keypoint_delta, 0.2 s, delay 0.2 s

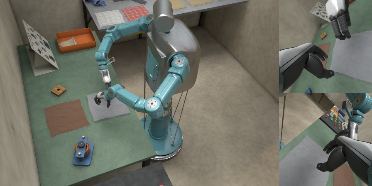R -175 1361 1312, 0 100 0, 25 0 -97, 50, tips 15 14 124, 21 80 126, 4 79 125. L -191 1367 1161, 0 100 0, 89 0 -45, 50, tips 15 -14 125, 21 -79 125, 4 -79 126. Base. Camera 1512, 2 73 68, 100 -3 0

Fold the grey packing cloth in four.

R494509522519501508481501494t500500500i500500500m500500500 L512515492508500509491500493t500500500i500500500m500500500
